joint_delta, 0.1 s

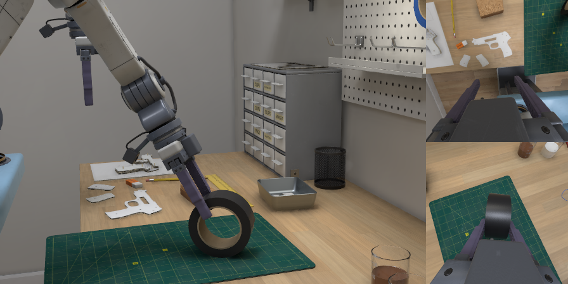R joints -24 26 121 -58 25 101, 716 -83 91, 43 -20 -88, -43 -90 0, 48. L joints 16 -13 123 0 70 -16, 518 254 266, 0 0 -100, 0 -100 0, 80. Torso joints 598. Camera 505 -1028 409, 23 95 -20, 97 -23 -2

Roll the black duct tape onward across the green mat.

R454508561361493694497 L500500500500500500500
